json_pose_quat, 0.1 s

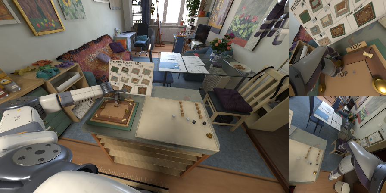R 591 -161 543, 0 0 -100, 100 0 0, 96, tips 15 -12 123, 21 106 124, 4 106 125, -13 107 122, -28 104 102. L 542 467 58, 0 -1 -100, -88 -48 1, 27, tips 15 -26 125, 24 -68 125, 6 -68 125, -10 -40 66, -21 -39 59. Base. Head 25 41. Camera 126 35 598, 68 32 -66, 42 -91 0
{"right": {"position": [0.591, -0.161, 0.543], "rotation": [0.000, -0.707, -0.707, 0.000], "gripper": 0.096, "thumb": [0.015, -0.012, 0.123], "index": [0.021, 0.106, 0.124], "middle": [0.004, 0.106, 0.125], "ring": [-0.013, 0.107, 0.122], "little": [-0.028, 0.104, 0.102]}, "left": {"position": [0.542, 0.467, 0.058], "rotation": [0.004, 0.861, -0.509, 0.000], "gripper": 0.027, "thumb": [0.015, -0.026, 0.125], "index": [0.024, -0.068, 0.125], "middle": [0.006, -0.068, 0.125], "ring": [-0.010, -0.040, 0.066], "little": [-0.021, -0.039, 0.059]}, "base": [0.000, 0.000, 0.000], "head": [0.433, 0.720]}

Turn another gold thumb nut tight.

{"left": {"position": [0.544, 0.468, 0.059], "rotation": [0.001, 0.961, -0.277, -0.003], "gripper": 0.018, "thumb": [0.015, -0.031, 0.125], "index": [0.024, -0.063, 0.125], "middle": [0.006, -0.063, 0.125]}}
